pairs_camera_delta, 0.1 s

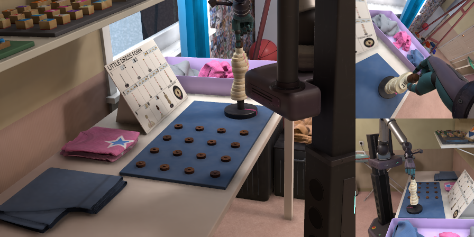R 232 -289 1965, 7 92 38, 14 -38 91, 20, tips 16 22 125, 15 69 125, 7 45 73, -10 41 65, -22 40 58. Base. Camera 783, -7 -93 -37

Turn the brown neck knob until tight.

position x=+0 y=+0 z=+0 rotation rx=-0.1 ry=+0.1 rz=+0.0 grip=-1 thumb thumb_x=-13 thumb_y=+2 thumb_z=+0 index index_x=+11 index_y=-2 index_z=+0 middle middle_x=+0 middle_y=+0 middle_z=-1 ring ring_x=+0 ring_y=+0 ring_z=+0 little little_x=+0 little_y=+0 little_z=+0
